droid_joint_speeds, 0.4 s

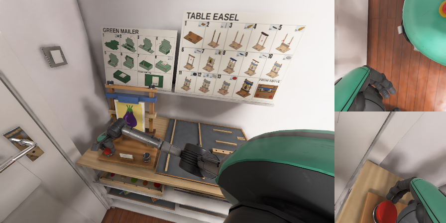R joints 43 16 -42 79 31 -64 7, 584 -36 835, 0 -1 -100, 86 51 -1, 53, tips 15 13 124, 23 81 125, 7 81 125, -10 41 64, -22 39 58. L joints -13 11 2 37 0 -26 -1, 4 360 399, -68 16 -72, -73 -9 67, 25, tips 15 -27 124, 21 -67 126, 4 -66 125, -12 -68 122, -27 -70 109. Torso joints 287. Base. Head -36 31. Camera 109 -53 1360, 65 -50 -57, -58 -81 5

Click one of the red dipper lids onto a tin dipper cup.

[0.01, 0.00, 0.00, 0.01, 0.00, -0.02, 0.00, 0.45, 0.000, 0.000, 0.000, 0.000, 0.000, 0.000, 0.000, 0.000, 0.000, 0.000, 0.000, 0.000, 0.000, 0.000, 0.000, 0.00, 0.00, 0.00, 0.00, 0.00, 0.00, 0.00, 0.74, 0.000, 0.000, 0.000, 0.000, 0.000, 0.000, 0.000, 0.000, 0.000, 0.000, 0.000, 0.000, 0.000, 0.000, 0.000, 0.000, 0.000, 0.000, 0.000, 0.00, 0.00]
